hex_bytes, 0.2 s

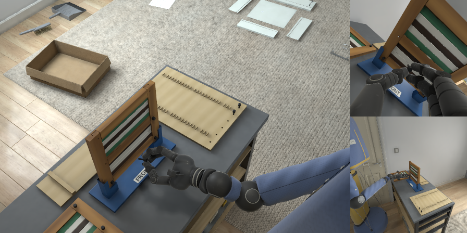R -111 1014 665, -83 27 49, 28 -58 77, 0, tips 0 -11 176, 15 14 178, -15 4 175. Base. Camera 1189, -2 76 65, 100 2 0

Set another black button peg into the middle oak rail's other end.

9746CB8556A2888934FFF800800800800800800800800800800800800
